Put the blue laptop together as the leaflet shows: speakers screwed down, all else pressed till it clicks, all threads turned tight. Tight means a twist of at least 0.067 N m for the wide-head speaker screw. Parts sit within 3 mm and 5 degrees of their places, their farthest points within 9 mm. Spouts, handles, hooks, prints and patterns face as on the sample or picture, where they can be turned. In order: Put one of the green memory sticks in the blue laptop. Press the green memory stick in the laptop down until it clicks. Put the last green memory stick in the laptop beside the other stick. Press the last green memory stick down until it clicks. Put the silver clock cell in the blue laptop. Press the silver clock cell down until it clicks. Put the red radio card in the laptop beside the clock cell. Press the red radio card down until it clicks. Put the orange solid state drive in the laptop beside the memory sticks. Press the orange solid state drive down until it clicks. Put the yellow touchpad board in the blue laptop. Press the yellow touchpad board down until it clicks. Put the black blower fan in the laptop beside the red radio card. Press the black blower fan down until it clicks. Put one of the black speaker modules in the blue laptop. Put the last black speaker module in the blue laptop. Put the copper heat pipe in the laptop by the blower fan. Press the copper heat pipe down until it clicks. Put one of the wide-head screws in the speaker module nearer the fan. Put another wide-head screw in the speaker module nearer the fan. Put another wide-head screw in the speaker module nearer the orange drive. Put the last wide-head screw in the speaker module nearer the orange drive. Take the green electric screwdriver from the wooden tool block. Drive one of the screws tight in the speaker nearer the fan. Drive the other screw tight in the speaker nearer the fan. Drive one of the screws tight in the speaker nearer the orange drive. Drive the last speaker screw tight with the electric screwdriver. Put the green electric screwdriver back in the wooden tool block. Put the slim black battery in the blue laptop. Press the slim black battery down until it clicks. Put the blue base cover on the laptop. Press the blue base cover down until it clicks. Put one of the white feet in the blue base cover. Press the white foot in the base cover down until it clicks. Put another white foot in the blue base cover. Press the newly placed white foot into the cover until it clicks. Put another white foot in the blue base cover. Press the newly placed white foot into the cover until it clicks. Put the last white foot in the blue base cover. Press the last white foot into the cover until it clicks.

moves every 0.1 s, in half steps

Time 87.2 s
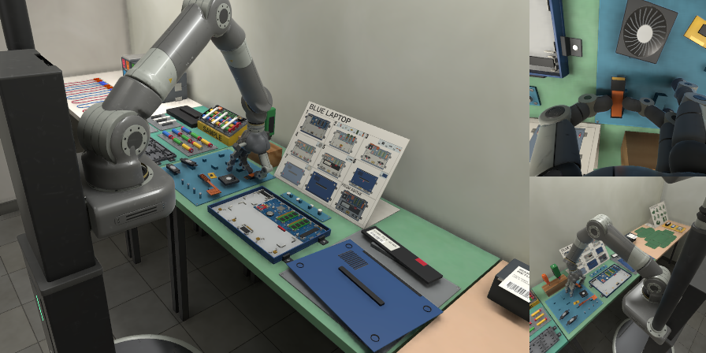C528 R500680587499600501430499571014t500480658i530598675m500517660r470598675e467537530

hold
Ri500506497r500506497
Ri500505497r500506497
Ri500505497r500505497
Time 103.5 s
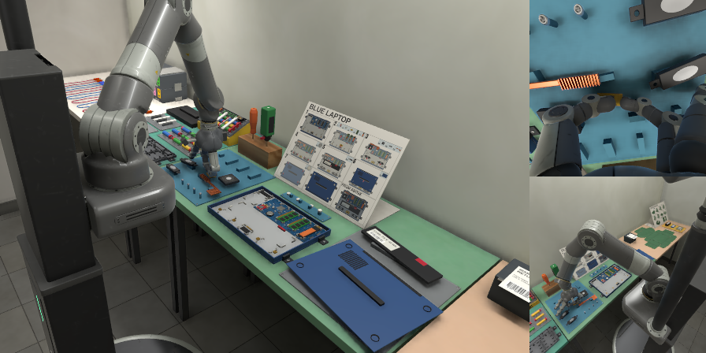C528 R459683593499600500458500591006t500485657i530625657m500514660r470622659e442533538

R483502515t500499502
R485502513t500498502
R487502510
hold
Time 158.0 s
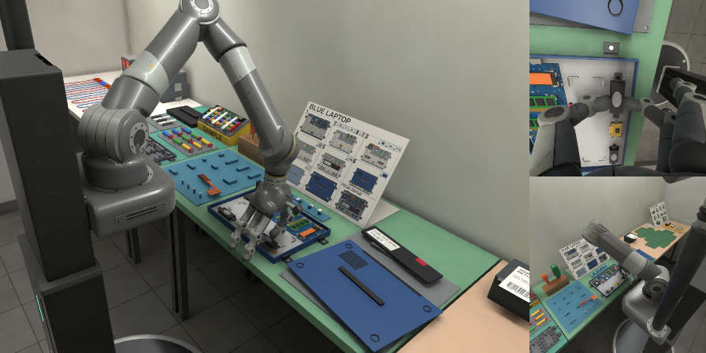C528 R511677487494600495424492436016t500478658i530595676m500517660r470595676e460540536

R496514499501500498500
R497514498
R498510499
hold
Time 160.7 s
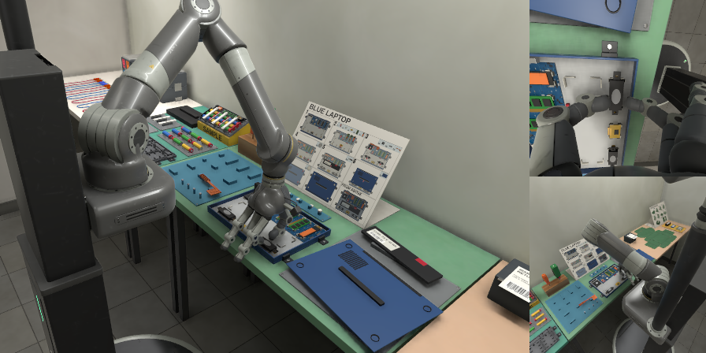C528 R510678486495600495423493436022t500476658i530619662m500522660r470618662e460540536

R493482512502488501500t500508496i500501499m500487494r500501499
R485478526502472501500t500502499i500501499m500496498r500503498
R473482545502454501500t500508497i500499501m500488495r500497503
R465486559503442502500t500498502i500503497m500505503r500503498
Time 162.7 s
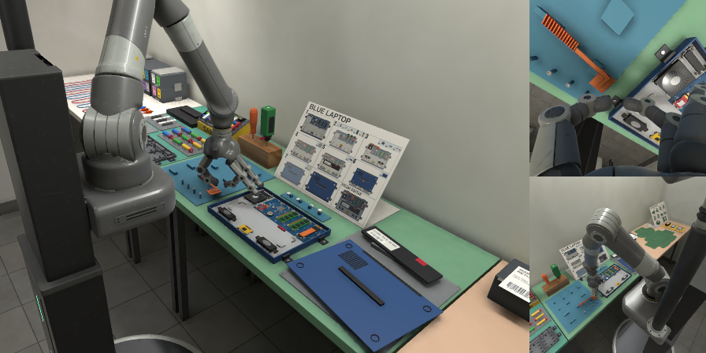C528 R473671550499600498599501483016t500479658i530623659m500518660r470624657e428518525

R462502565503436500500
R464502563503438500500
R464500563502438501500
R465500559502440501500e490508510
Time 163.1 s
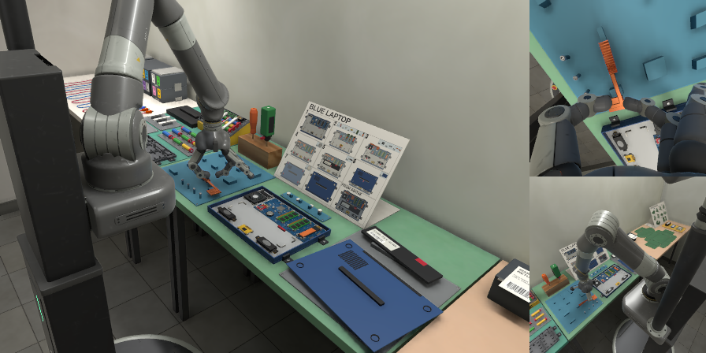C528 R465671565500600499595501532016t500479658i530622659m500518660r470624657e426519527

R469502552503448500500
R476502540503460500500
R486500525500474500500
R493500512500486500500
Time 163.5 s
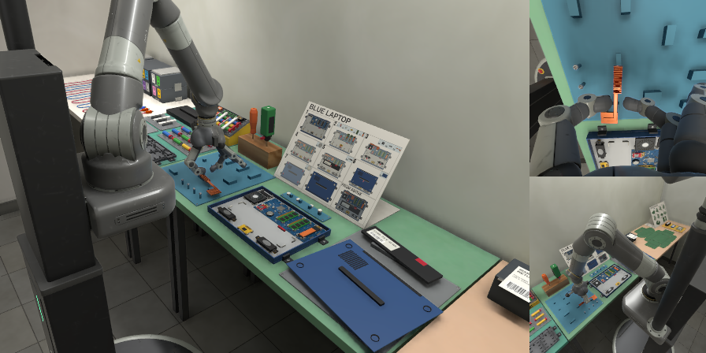C528 R460671572500600499583500556016t500479658i530622659m500518660r470624657e424521529

R496500505
R499500502
hold
hold
R501516498
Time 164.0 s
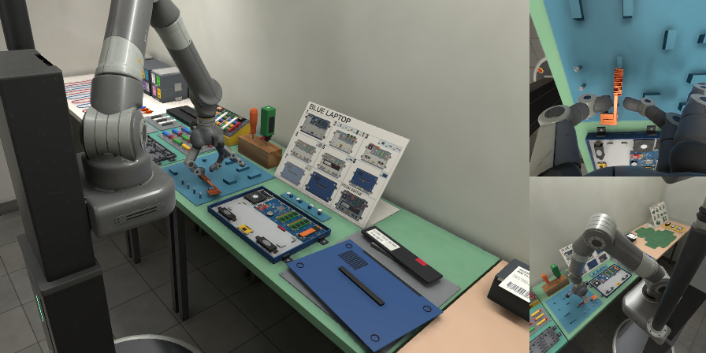C528 R460672573500600500582500557016t500479658i530622659m500518660r470624657e424521529

R501532498
R501536498502500501500
R498528499
R498514499
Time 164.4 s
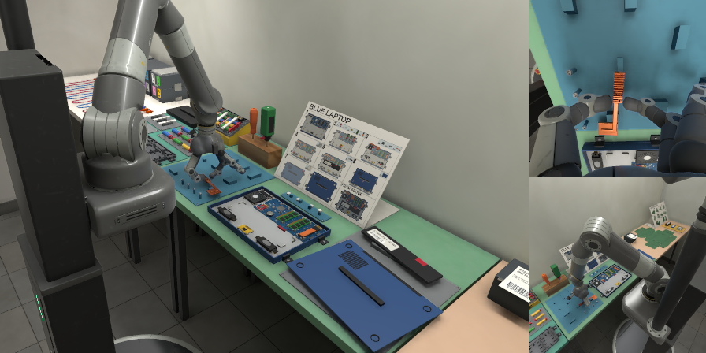C528 R460678573500600500582500557016t500479658i530622659m500518660r470624657e427525533

hold
R500500500
hold
Rt500504500i500502498m500496501
Rt500505500
Rt500505500m500495500
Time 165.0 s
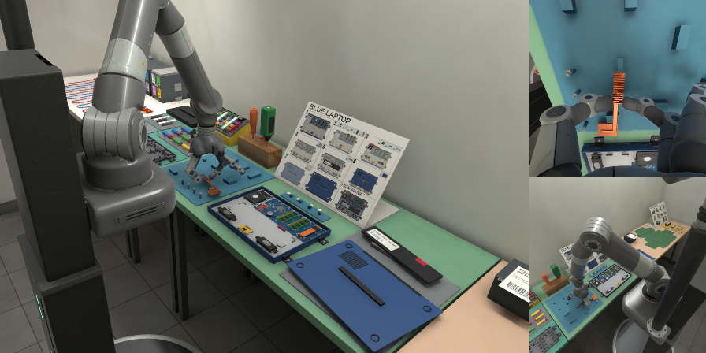C528 R460679573500600500582500557011t500481658i530621660m500516660r470624657e427525533

Rt500504500i500503497m500494500
Rt500499500m500499500
Rt500502498i500502498m500494496r500499501
Rt500506496i500499501m500488493r500495504
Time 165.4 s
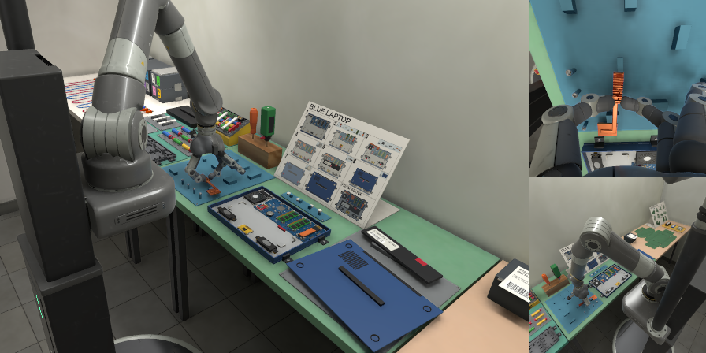C528 R460679573500600500582500557009t500482658i530620661m500514661r470625657e427525533

Rt500509494i500495504m500485490r500492507
Ri500493505m500485491r500493506
Rt500510495i500492506m500484491r500492506
Ri500492505r500491506
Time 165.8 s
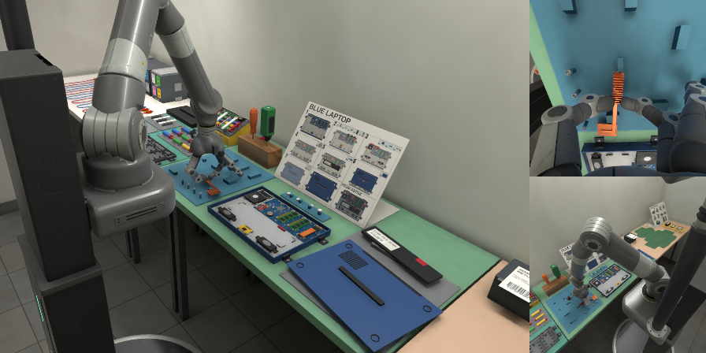C528 R460679573500600500582500557008t500483658i530613666m500514661r470616665e427525533

Ri500492505r500493505
Rt500510494i500493504r500492505
R500498500i500493504r500492505
R504486498i500493504r500494503
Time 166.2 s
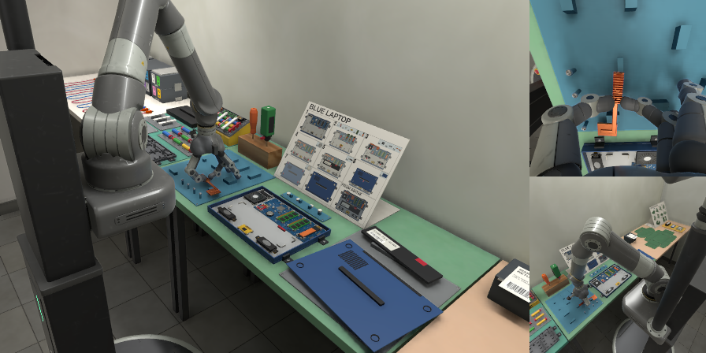C528 R460679573500600500582500557008t500483658i530605671m500514661r470607671e427525533

R514472495i500494503r500495502
R542466485501498498500r500496502
R575468472502498497500i500497501r500495503
R595478462502496497500i500497501r500495502
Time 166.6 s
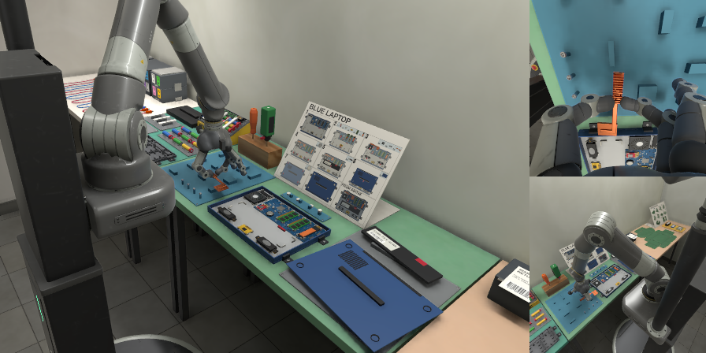C528 R466673570501600501581499558008t500483658i530598675m500514661r470600674e431521528

R603488461502496497500
R603496461501496496500
R606498461501494496500i500499500r500499500
R605500460501494496500
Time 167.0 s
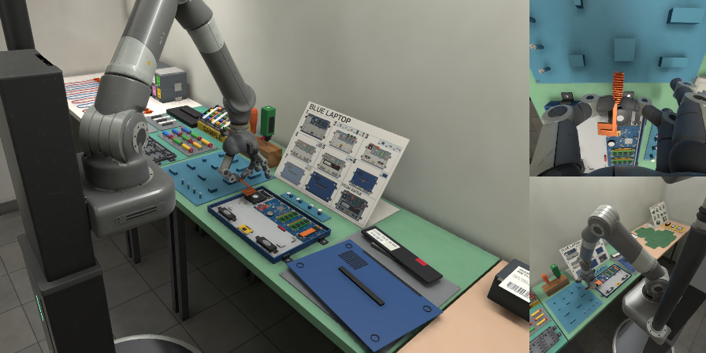C528 R492671561503600503579496561008t500483658i530595676m500514661r470595676e445520524

R603502461504496495500
R590508466504496495500e553512491
R572512472
R542518485500498497500
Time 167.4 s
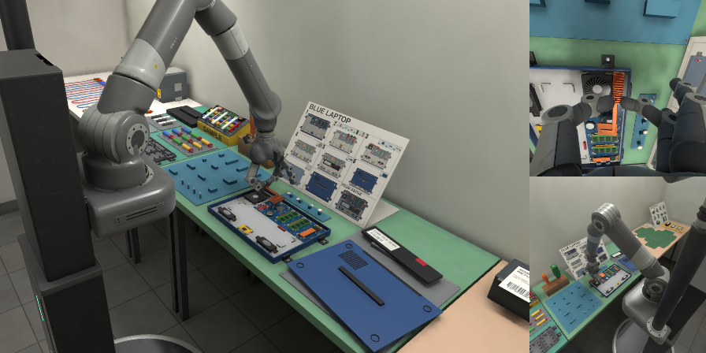C528 R510672554505600505577493563008t500483658i530595676m500514661r470595676e457523522

R516522492
R504512498
R500504500
hold
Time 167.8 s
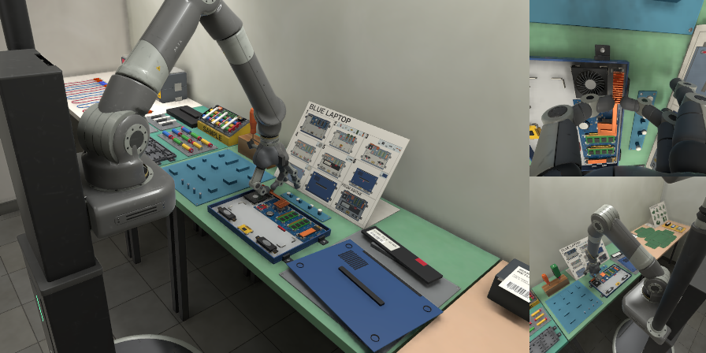C528 R514676552506600505576492564008t500483658i530595676m500514661r470595676e460525523

hold
R498506499
R498514499
R498516499
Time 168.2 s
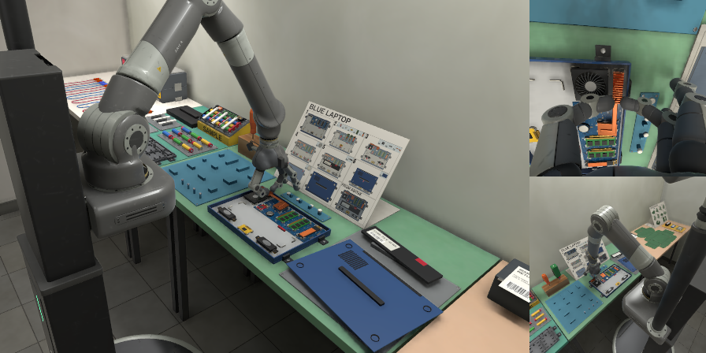C528 R514677552506600505577492564008t500483658i530595676m500514661r470595676e461526523

R500512500
R500506500
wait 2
R500502500t500505497m500491495
Rt500500501m500499500
Rt500498500m500502500
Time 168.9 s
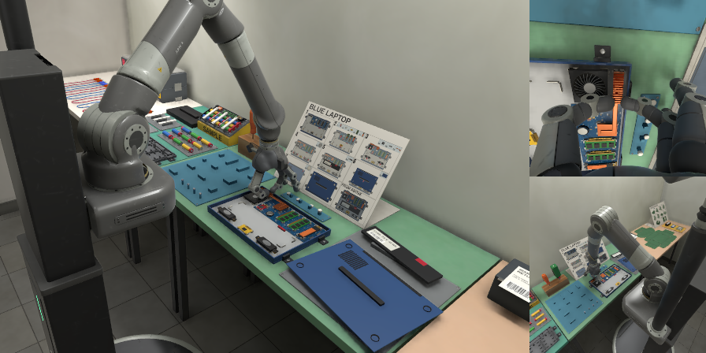C528 R514679552506600505576492564008t500483658i530595676m500514661r470595676e462527524

Rt500497500m500503500
hold
Rm500503501
Rm500503501
hold
Rm500503501
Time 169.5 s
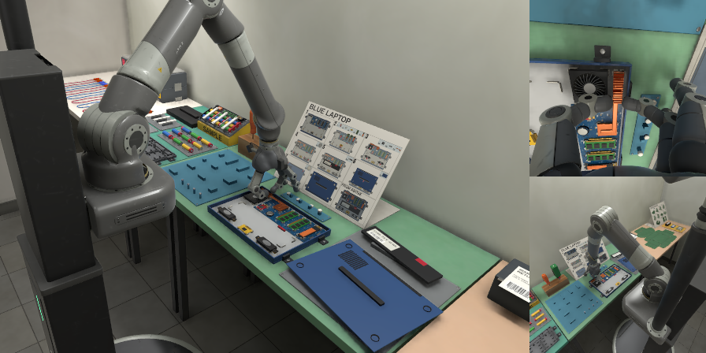C528 R514679552506600505576492564013t500480658i530595676m500517661r470595676e462527524

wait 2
R500498500
R500494500m500502501
R500490500i500505498r500505498
R500490500i500517491m500499499r500515492
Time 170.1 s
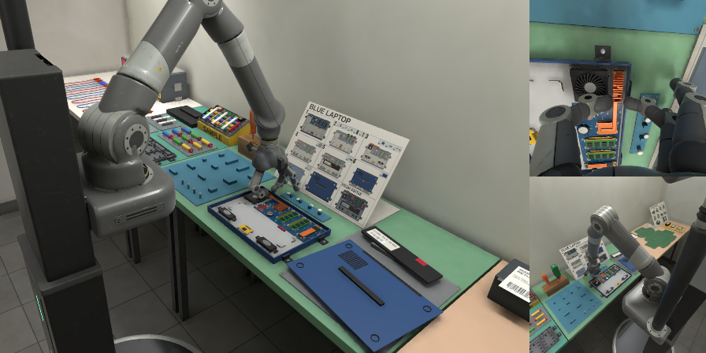C528 R514678552506600505577492564016t500480658i530595676m500519661r470595676e461526524

Ri500520489m500498499r500517491
Rt500501500i500519488r500516490
Ri500514490r500514490
Ri500509493r500512491
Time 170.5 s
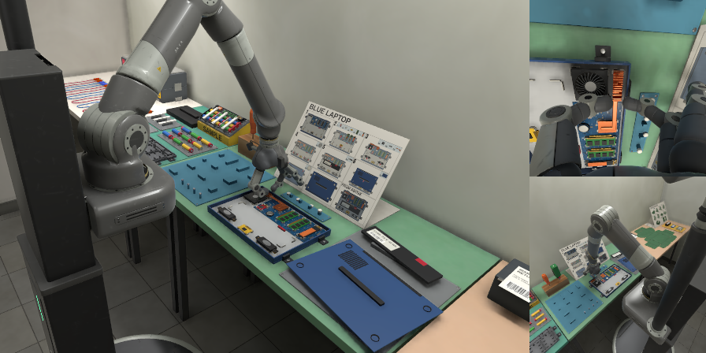C528 R514677552506600505576492564014t500480658i530617663m500518661r470614666e461526523

R503500500502494501500r500508493
R507498498503484500500i500503497
R512498494504470498500r500501499
R516500492507456498500r500503497
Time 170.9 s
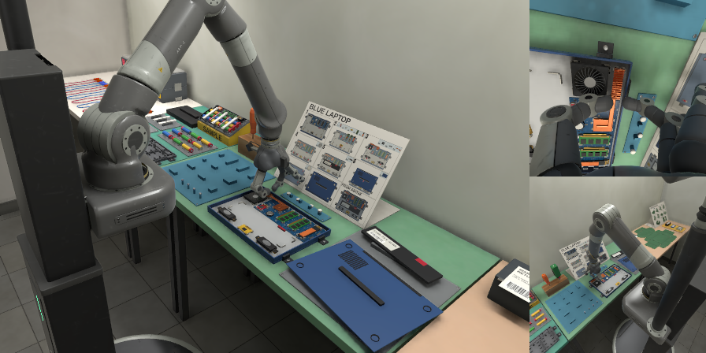C528 R515677552506600507570491570014t500481658i530624658m500518661r470620661e464525520

R519500492508450496500r500503497
R521498493509454495500r500505496
R514500495506464495500r500503497
R507506498504478498500
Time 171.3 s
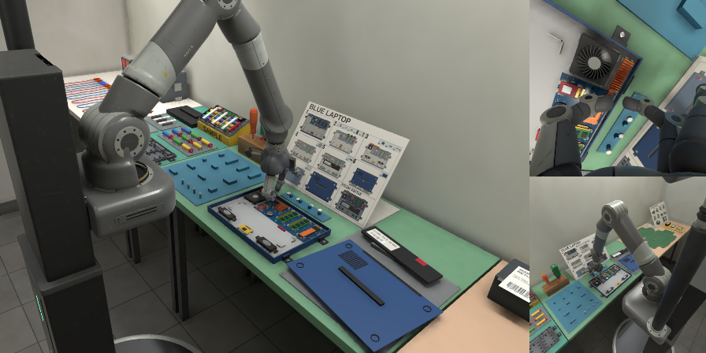C528 R519677551506599515539484591014t500481658i530625657m500518661r470621660e474524510

R503512500503490500500r500505496
R503510500r500505496
R500510500
R500514500t500499501
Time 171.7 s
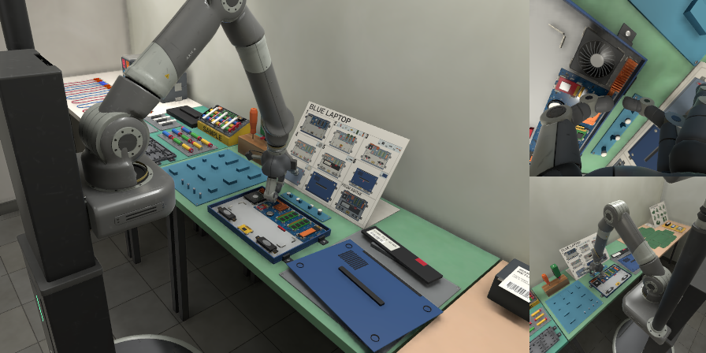C528 R519678551505599516535483592013t500482657i530625657m500518661r470623659e476525509

R502516501
R502520501t500498503
R500522503t500497504
R502526504t500496506
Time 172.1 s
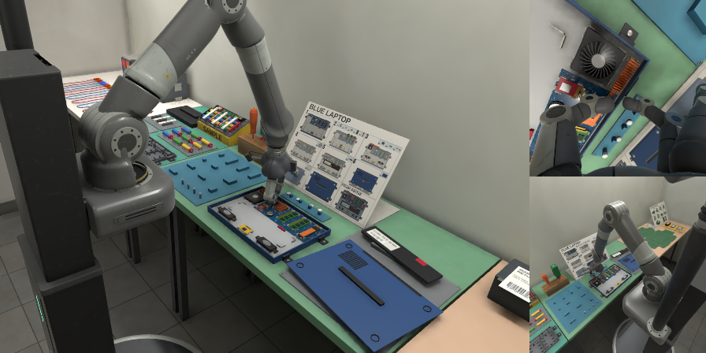C528 R519679550505599516535483592012t500483654i530625657m500518660r470624657e477525509

R502530504t500496506
R502534504t500495507
R502536504t500495508
Rt500494509m500499501
Rt500493510m500498501
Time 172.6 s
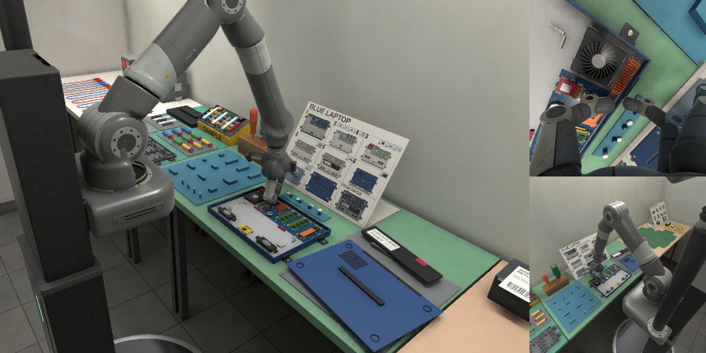C528 R519679550505599515535484592012t500483654i530625657m500518659r470624657e477526510

hold
Rt500492512m500498502
R502526504t500491512
R504512505t500490512
R504494505t500489512
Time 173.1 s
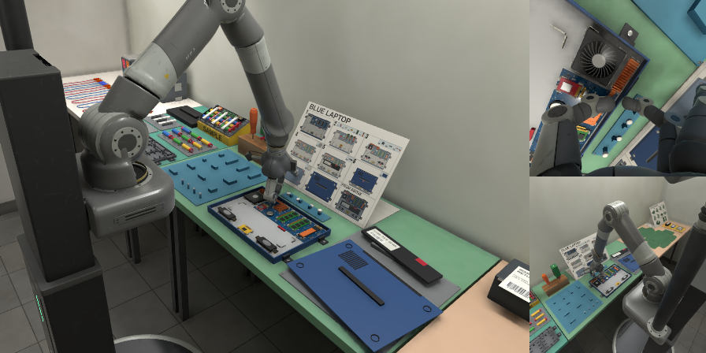C528 R519679550505599515535484592011t500483657i530625657m500517661r470624657e476525510

R500472503t500489510
R498462499m500501499
R498464499t500500498
R500480500t500506493
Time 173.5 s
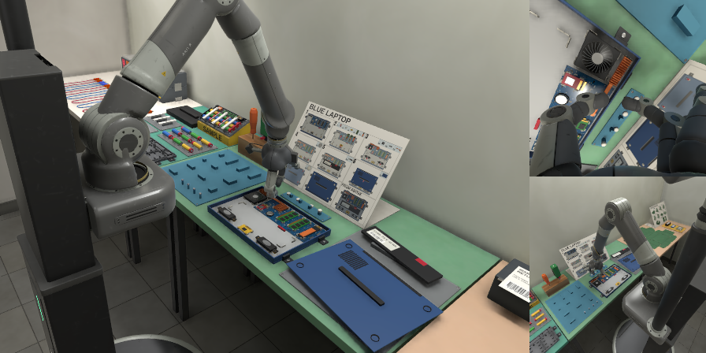C528 R519672551506599516535483592020t500473666i530625657m500517660r470625657e472521507

Rt500507492
R502498501
hold
R500500500
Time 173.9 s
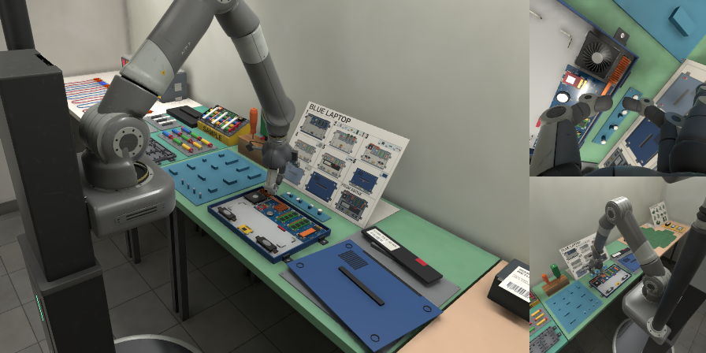C528 R519671551505599516535483592014t500480658i530625657m500517660r470625657e472520506

R492500501498494499500t500501499m500497499
R476500502497486498500t500506496i500495504m500489494r500497502
R452500503495474496500t500501498i500499501m500496498r500499500
R427500506494458495500t500507497i500495504m500489495r500496504
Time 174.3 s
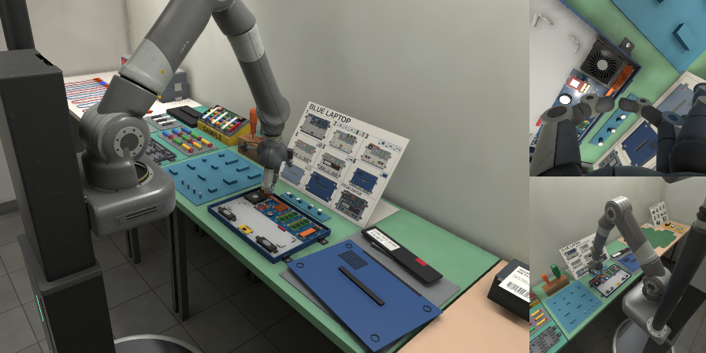C528 R514670551505599515524484596004t500483656i530622659m500510657r470622659e469519507

R410502508491448495500t500499502i500502498m500505504r500503498
R404502509491444495500m500506504
R400500508491442495500
R400500508490442497500i500502499
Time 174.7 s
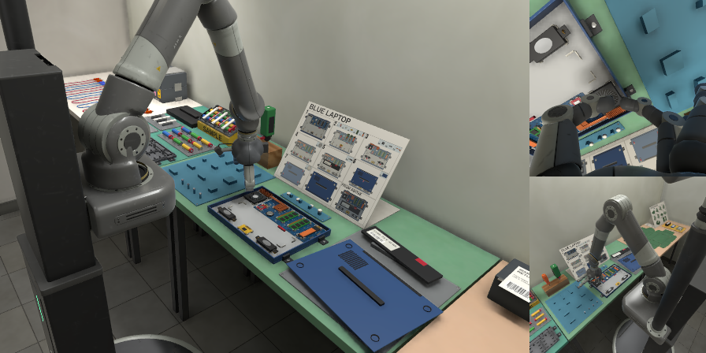C528 R493671553504599510482490598008t500483657i530624657m500514660r470625657e460515509

R400500508491442498500
R400502508491442498500e452492516
R400502508490442500500e451494518
R400502508492442501500e458496515
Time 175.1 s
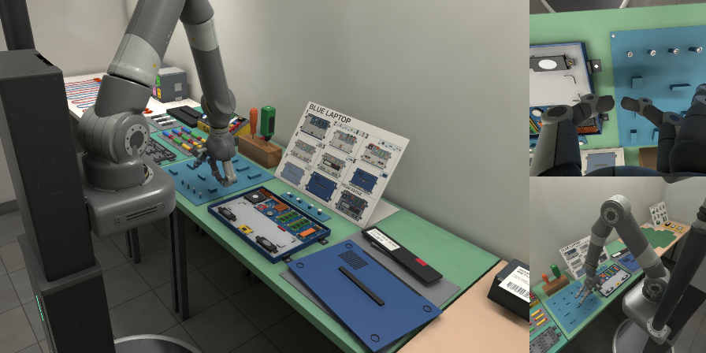C528 R470671555502600505440498580009t500483658i530625657m500515660r470625657e449513512

R410502508493448502500e466498511
R424502507494456501500e473500512
R444502504496466502500e481500508
R460502502496478502500e489502507
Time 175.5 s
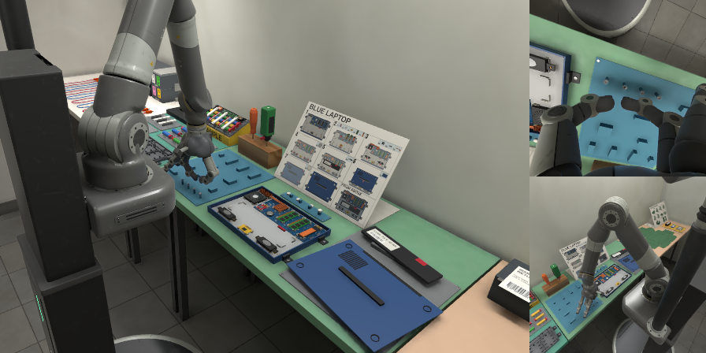C528 R453671556501600501416500555009t500483658i530625657m500515660r470625657e442512515

R479502501499488502500
hold
hold
R500500500
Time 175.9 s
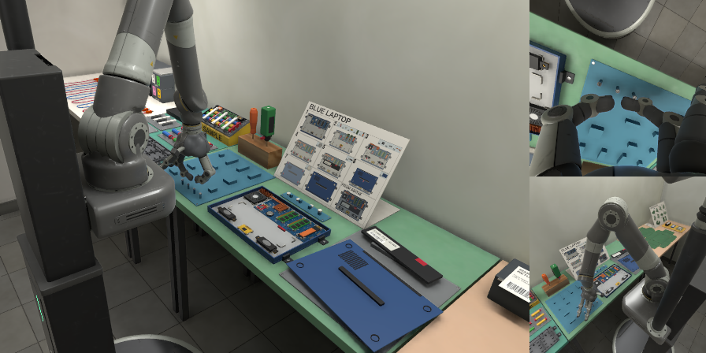C528 R451671556500600500414500550009t500483658i530625657m500515660r470625657e442513515

hold
R500508500
R498526499498500499500
R497534500
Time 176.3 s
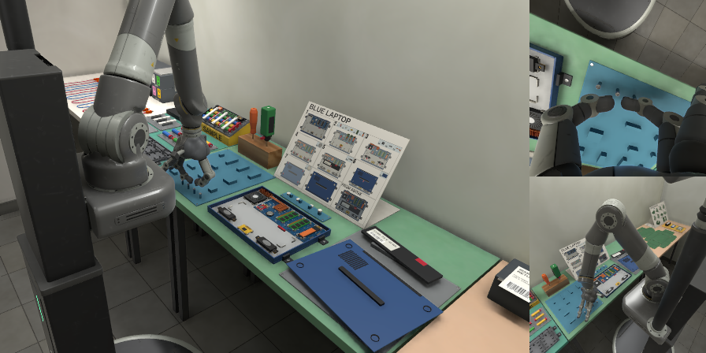C528 R450675556500600499414501550009t500483658i530625657m500515660r470625657e442514518

R499532502
R501522498
R501510498
hold
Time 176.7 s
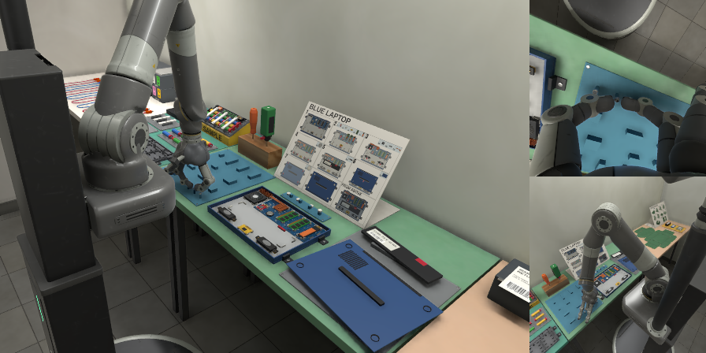C528 R450679556501600500414501550009t500483658i530625657m500515660r470625657e443518522

hold
hold
Rt500506500m500495500
hold
Rm500495500
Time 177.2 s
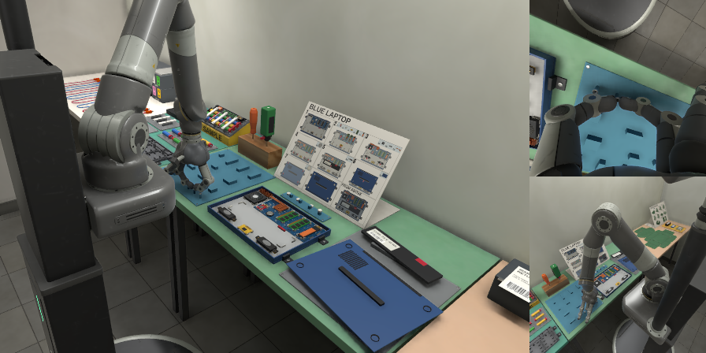C528 R450679556501600500414501550002t500486658i530625657m500511660r470625657e443517522

Rt500499500m500495500
Rt500501499m500497498r500499501
Rt500503497i500497503m500495496r500496503
Rt500505496i500492507m500494495r500492507
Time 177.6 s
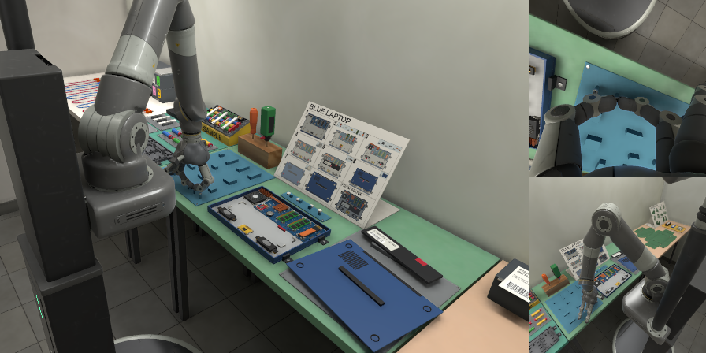C528 R450679556501600500414501550001t500486658i530623658m500510660r470622659e443517522

Rt500505497i500492507m500494496r500493506
Ri500491507m500493496r500492506
R500494500i500491507r500492506
R500484500t500505497i500493505r500492506
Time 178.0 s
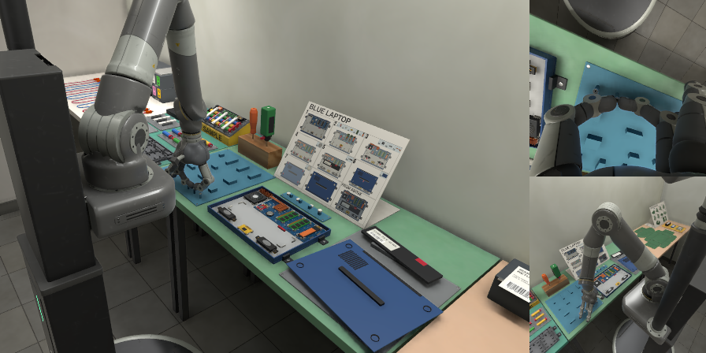C528 R450678556501600500414501550001t500486658i530612667m500510660r470613667e443517521

R506472492499496502500i500494504r500492505
R518466481499486502500
R538470461500470500500i500497502m500493497r500497502
R558480439500454500500i500496502r500495502
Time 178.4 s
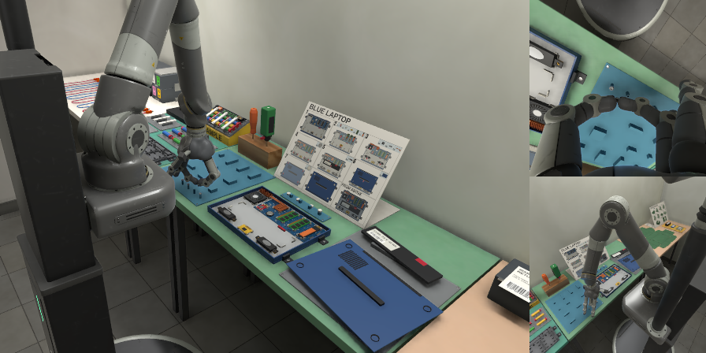C528 R456672550501600499406501535001t500486658i530607671m500510660r470606671e446512513

R568490426500444500500
R570498423500442500500
R564504431500446500500i500496502r500495502
R554508441500456500500i500495502r500494503
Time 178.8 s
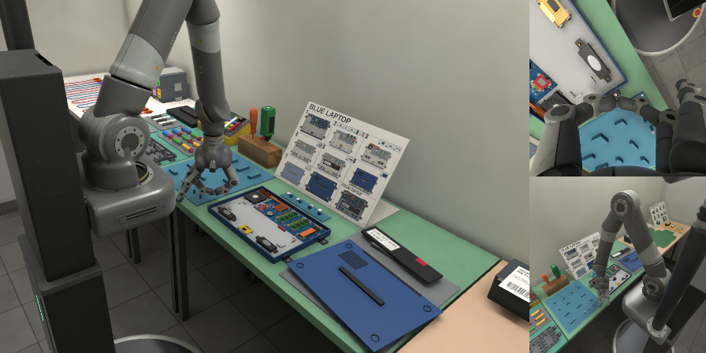C528 R469671536500600500400500498001t500486658i530603673m500510660r470600674e458510501

R538514458500470500500
R518520481500484500500i500496502
R506518495i500496502
hold
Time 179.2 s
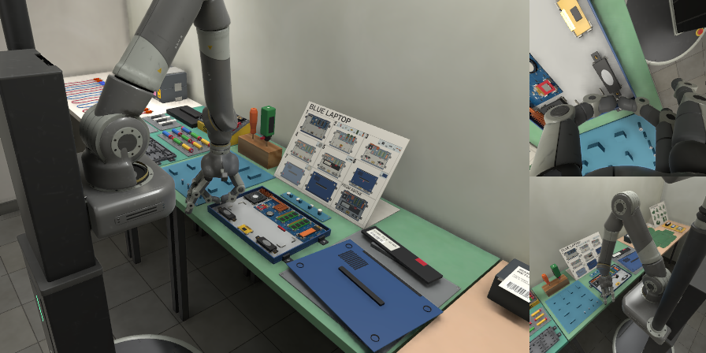C528 R474675530500600500402500483001t500486658i530597675m500510660r470595676e464512500

R500502500
R500500500
hold
R500504500
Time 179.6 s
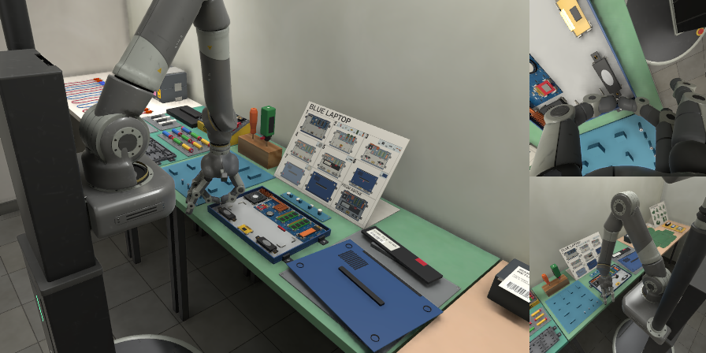C528 R475675530500600500401500483001t500486658i530595676m500510660r470595676e464512500

R500512500498500499500
R500516500
R499514502
R500510500
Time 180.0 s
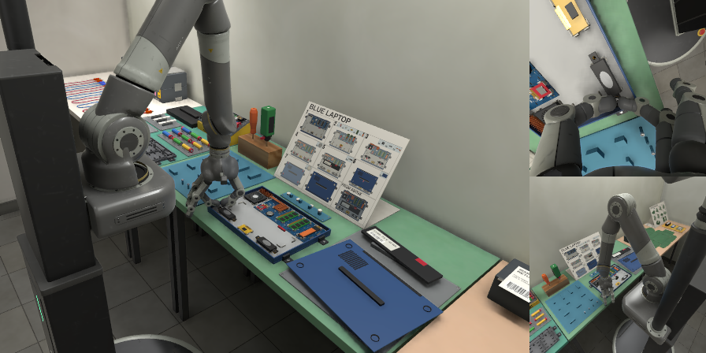C528 R474678530500600499401500483001t500486658i530595676m500510660r470595676e464514504

R500508500
R500506500
Ri500499500m500492495
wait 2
R500502500t500502499m500496498
Rt500500501m500499500
Rt500498500m500501500
Rt500497500m500503500
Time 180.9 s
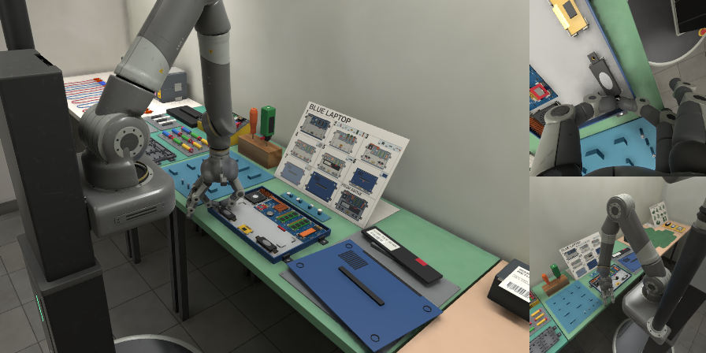C528 R474679530501600500401500483002t500486658i530594676m500511660r470595676e464515505

hold
hold
hold
hold
Rt500499500
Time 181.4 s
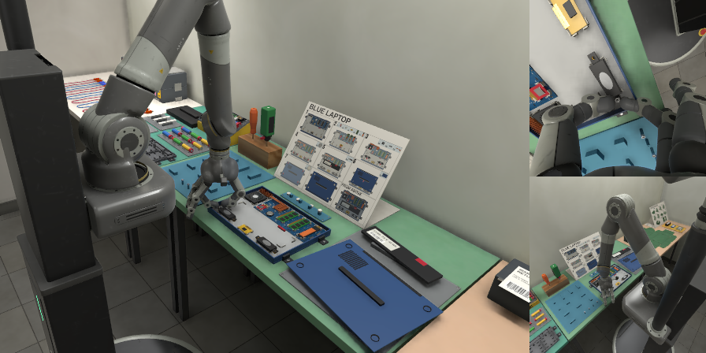C528 R474679530501600500401500483007t500484658i530594676m500514660r470595676e464515505

R500496500
R500492500t500499500
R500486500t500500501i500512494r500511494
R500484500i500517491r500519490
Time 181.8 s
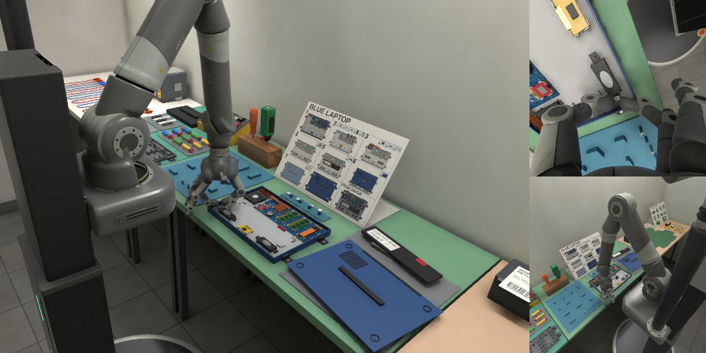C528 R474678530500600499401500483007t500483658i530597675m500514660r470597675e464514503

R500482500t500501500i500517490r500522486
R500482500i500516489r500515489
R500484500i500513490r500505496
R501490498i500510492r500506495
